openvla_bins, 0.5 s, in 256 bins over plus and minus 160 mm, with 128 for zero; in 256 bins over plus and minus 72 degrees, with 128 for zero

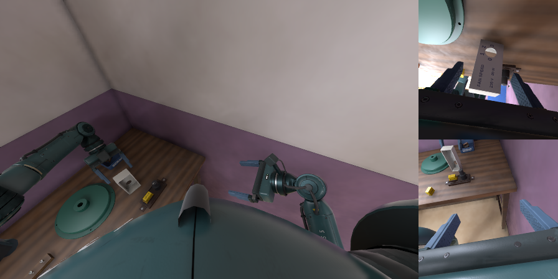R 103 134 491, -74 7 67, 43 -72 55, 110. L -387 142 599, 45 82 35, 64 -57 52, 88. Base. Camera 640, 0 -67 -75

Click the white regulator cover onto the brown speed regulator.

128 128 128 128 128 128 255 145 158 141 128 128 127 162 128 128 128
